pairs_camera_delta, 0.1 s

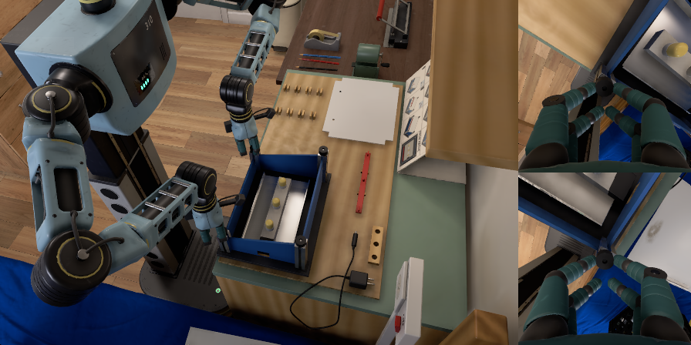R -111 148 1000, 9 61 79, 23 76 -61, 19, tips 18 -17 131, 19 18 131, -19 12 129, -19 -12 129. L -33 -68 1156, 9 60 79, 28 75 -60, 19, tips 19 17 131, 19 -18 131, -19 -8 128, -19 8 128. Base. Camera 1793, -9 -60 -79

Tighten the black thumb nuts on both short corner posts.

R: position x=+0 y=-8 z=+7 rotation rx=+3.0 ry=+20.5 rz=+27.0 grip=-15 thumb thumb_x=+1 thumb_y=+2 thumb_z=-1 index index_x=+0 index_y=-4 index_z=-1 middle middle_x=+0 middle_y=+4 middle_z=+1 ring ring_x=+0 ring_y=-3 ring_z=+1 | L: position x=+1 y=-9 z=+7 rotation rx=+3.5 ry=+21.1 rz=+28.3 grip=-15 thumb thumb_x=+0 thumb_y=-4 thumb_z=-1 index index_x=-1 index_y=+8 index_z=-2 middle middle_x=+0 middle_y=-2 middle_z=+1 ring ring_x=+0 ring_y=+1 ring_z=+1 | base forward=+0 left=+0 turn_left=+0.0
